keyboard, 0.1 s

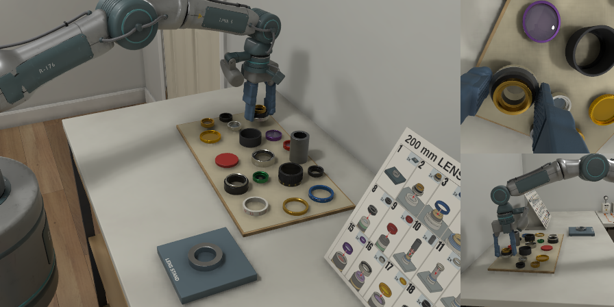R 53 710 1330, -9 99 -6, -81 -11 -58, 54. Base. Camera 757, 0 53 85, 100 0 0

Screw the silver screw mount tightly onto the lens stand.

> a3 r14 s12 q1 x13
